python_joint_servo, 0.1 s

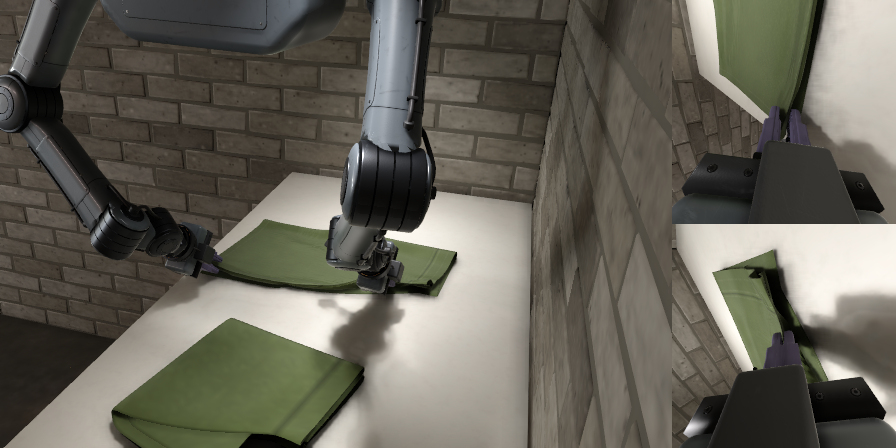R joints -41 12 -24 98 24 -8 98, 248 -187 31, 74 0 -67, -67 0 -74, 2. L joints -14 32 -90 89 75 -23 -54, 142 161 32, 74 0 -67, -67 -1 -74, 13. Torso joints 786. Base. Camera -781 -510 658, 83 36 -43, 41 -91 3
right.servo_j([-0.714, 0.206, -0.413, 1.705, 0.410, -0.140, 1.719])
right.gripper.move(0.002)
left.servo_j([-0.252, 0.560, -1.577, 1.560, 1.304, -0.403, -0.938])
left.gripper.move(0.013)
torso.move(0.786)
base.move(0.000, 0.000, 0.000)

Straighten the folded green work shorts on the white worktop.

right.gripper.move(0.013)
